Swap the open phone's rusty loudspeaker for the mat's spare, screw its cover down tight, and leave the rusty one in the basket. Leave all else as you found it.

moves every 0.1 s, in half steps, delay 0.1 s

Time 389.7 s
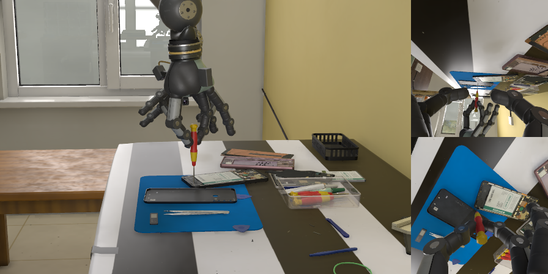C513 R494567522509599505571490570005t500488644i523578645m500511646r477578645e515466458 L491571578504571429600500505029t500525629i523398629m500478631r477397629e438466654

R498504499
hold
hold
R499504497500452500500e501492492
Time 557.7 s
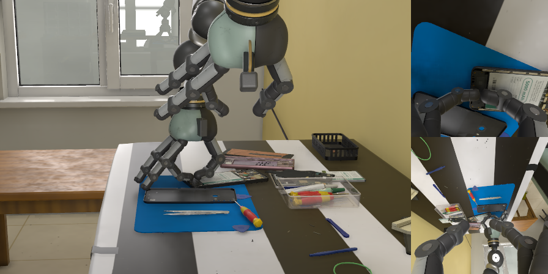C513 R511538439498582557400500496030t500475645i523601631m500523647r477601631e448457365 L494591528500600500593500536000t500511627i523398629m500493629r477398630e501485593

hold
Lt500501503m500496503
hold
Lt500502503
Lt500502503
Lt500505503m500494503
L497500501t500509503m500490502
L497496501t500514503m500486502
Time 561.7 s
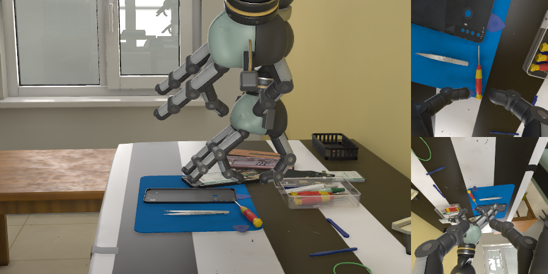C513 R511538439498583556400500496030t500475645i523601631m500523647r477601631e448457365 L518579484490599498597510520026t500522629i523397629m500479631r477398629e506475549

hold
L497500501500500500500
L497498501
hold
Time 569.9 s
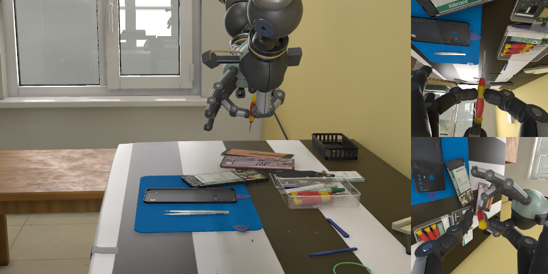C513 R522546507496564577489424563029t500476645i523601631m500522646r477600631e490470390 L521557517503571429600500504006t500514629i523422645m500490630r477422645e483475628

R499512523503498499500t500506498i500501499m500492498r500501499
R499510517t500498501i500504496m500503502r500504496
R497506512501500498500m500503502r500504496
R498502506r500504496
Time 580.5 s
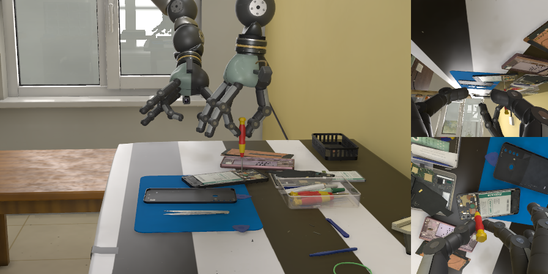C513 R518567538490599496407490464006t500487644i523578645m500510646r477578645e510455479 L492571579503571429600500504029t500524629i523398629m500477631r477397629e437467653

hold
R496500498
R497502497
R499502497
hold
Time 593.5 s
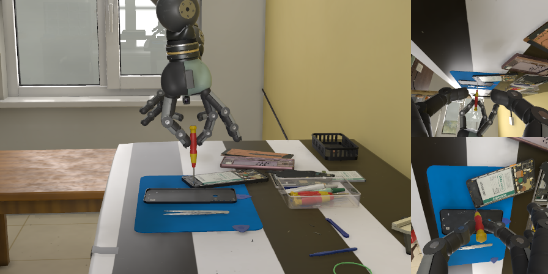C513 R494568521511599501598489515005t500487644i523578645m500510646r477578645e511445472 L492571579503571429600500504029t500524629i523398629m500477631r477397629e437467653

hold
R499496497
R499498497
hold
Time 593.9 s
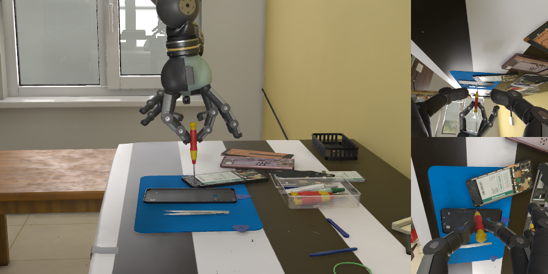C513 R494566522511599501598489515005t500487644i523578645m500510646r477578645e511444472 L492571579503571429600500504029t500524629i523398629m500477631r477397629e437467653

hold
R498502499
R498504499
R498506499
R498506499
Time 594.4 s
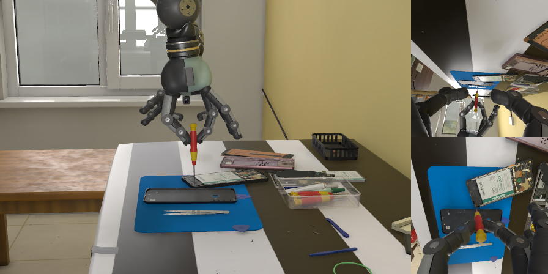C513 R494567522511599501598489515005t500487644i523578645m500510646r477578645e511445472 L492571579503571429600500504029t500524629i523398629m500477631r477397629e437467653

R499504497
hold
hold
hold
R498502499502548501500
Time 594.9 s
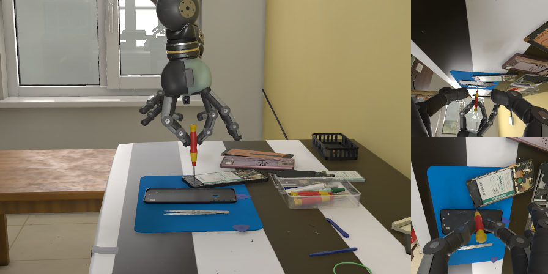C513 R494567522511599501598489515005t500487644i523578645m500510646r477578645e511445472 L492571579503571429600500504029t500524629i523398629m500477631r477397629e437467653

R496502500502596501500
R496502500501614498500
R496502500501616498500
R497502503501618498500
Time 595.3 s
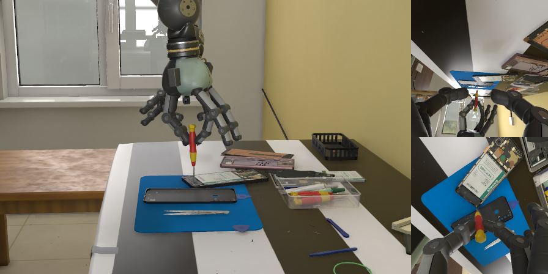C513 R493567522509599494581489442005t500487644i523578645m500510646r477578645e512452472 L492571579503571429600500504029t500524629i523398629m500477631r477397629e437467653

R499502502500616500500
R500502500500616500500
R500502500501616498500
R500502500501616498500e502512490
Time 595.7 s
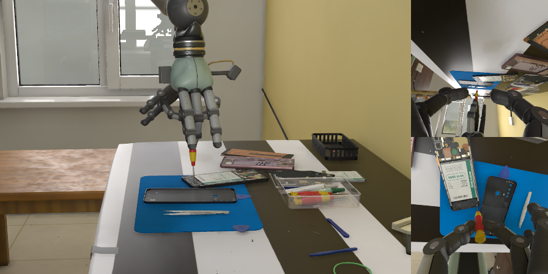C513 R493567523502599489518489402005t500487644i523578645m500510645r477578645e512458471 L492571579503571429600500504029t500524629i523398629m500477631r477397629e437467653

R500502500501616498500e502504490
R500502500501616498500
R501502498502618501500e506520470
R502502496502614501500e505508467
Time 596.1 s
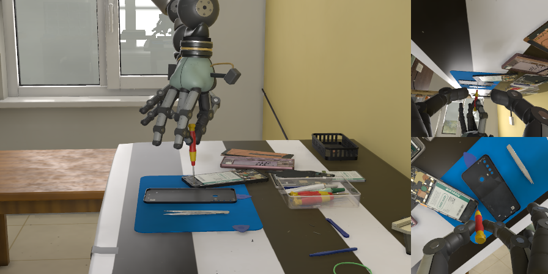C513 R493567523494599492438489422005t500487644i523578645m500510645r477578645e513461467 L492571579503571429600500504029t500524629i523398629m500477631r477397629e438466653

R502502496501616498500
R502502496501618498500
R500502496500616500500
R500504496502616501500
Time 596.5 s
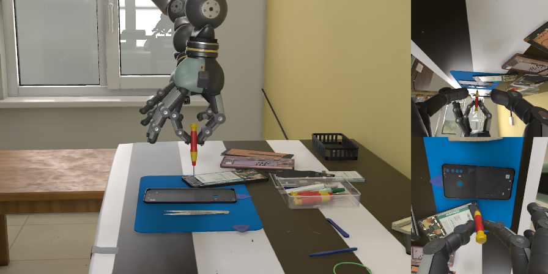C513 R494567523490599500401490497005t500487644i523578645m500510645r477578645e514465459 L492571578503571429600500504029t500524629i523398629m500477631r477397629e438466653

R499502493503616499500e498534460
R499502493501616498500e501506472
R498504495500614500500e500506480
R498504495500616500500
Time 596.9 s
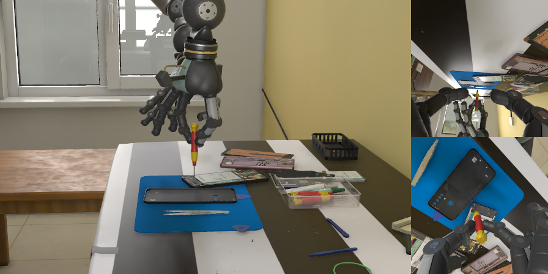C513 R495567523494600507433490573005t500487644i523578645m500510645r477578645e514470451 L492571578503571429600500504029t500524629i523398629m500477631r477397629e437467653

R495502496502616501500e495528481
R496502494503614499500
R495502496501606498500
R497498497500570500500e499504508
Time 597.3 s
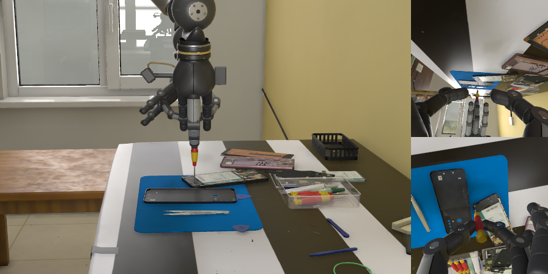C513 R495567522501599510512489599005t500487644i523578645m500510645r477578645e513475447 L492571578503571429600500504029t500524629i523398629m500477631r477397629e437467653

R496492498500516500500m500471483
R500490500500456500500e505476498
R500492500500410500500e505472498
R502494501500390500500e506470502
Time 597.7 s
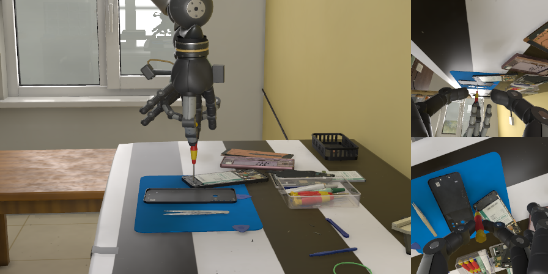C513 R495566522501599510507490599005t500487644i523578645m500510645r477578645e513474448 L492571579503571429600500504029t500524629i523398629m500477631r477397629e437467653

R499496502500386500500
R499498502499386502500
R499498502499384502500e503468534
R497498501500384500500
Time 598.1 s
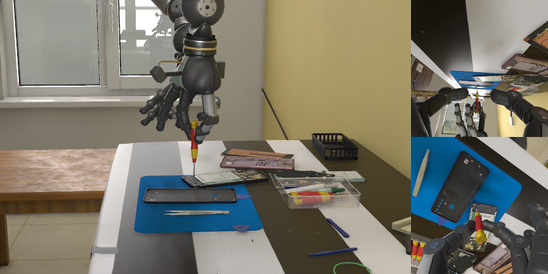C513 R495565523492599507430490571005t500487644i523578645m500510645r477578645e514468450 L492571579503571429600500504029t500524629i523398629m500477631r477397629e437467653

R497498501500386500500
R496498500500386500500e499466548
R496498500500386500500
R496498500500386500500
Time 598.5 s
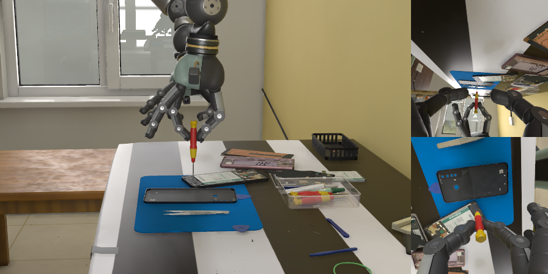C513 R494565523490599498402490482005t500487644i523578645m500510645r477578645e514458461 L492571579503571429600500504029t500524629i523398629m500477631r477397629e437467653

R496498498499386502500e489464552
R496498498499384502500 Le504500500
R495498496500386500500
R495498496500386500500
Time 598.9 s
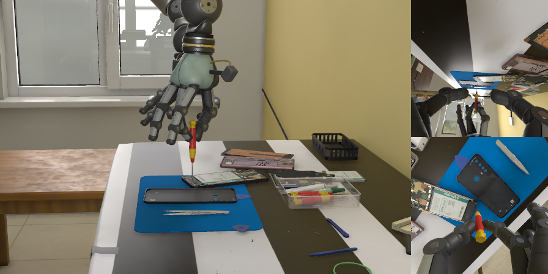C513 R494565523494599492441489420005t500487644i523578645m500510645r477578645e512452469 L492571579503571429600500504029t500524629i523398629m500477631r477397629e437467653

R495500496500384500500
R497498497500386500500e491484520
R498498495500386500500e503508499
R498498495500386500500e510522482
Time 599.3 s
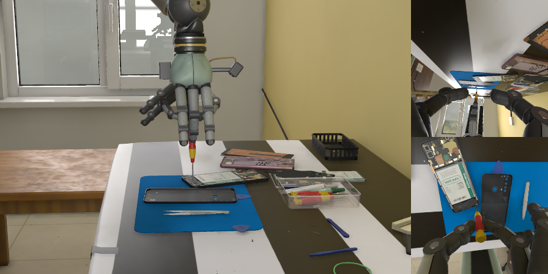C513 R493565523503599490523490403005t500487644i523578645m500510645r477578645e510445476 L492571579503571429600500504029t500524629i523398629m500477631r477397629e437467653

R499498493499386502500e505508487
R499500493499386502500
R500498496500386500500
R499498497500384500500
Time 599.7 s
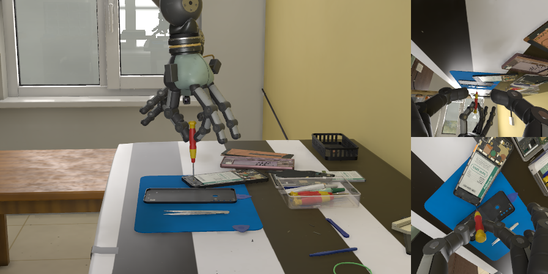C513 R494565522509600496589490455005t500487644i523578645m500510645r477578645e511446474 L492571578503571429600500504029t500524629i523398629m500477631r477397629e438466653

R501498498500394500500
R502498496500434500500
R502498496500476500500
hold
